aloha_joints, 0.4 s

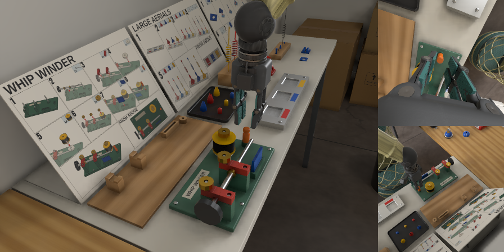R joints 131 8 29 103 137 41 144, 724 -36 104, 1 1 -100, -100 7 -1, 30. Torso joints 574. Camera 557 653 537, 36 -75 -55, -91 -40 -5
[2.285, 0.143, 0.511, 1.806, 2.391, 0.714, 2.509, 0.26, 0.574]

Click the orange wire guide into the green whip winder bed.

[2.503, 0.147, 0.457, 2.036, 2.311, 0.517, 2.636, 0.26, 0.574]
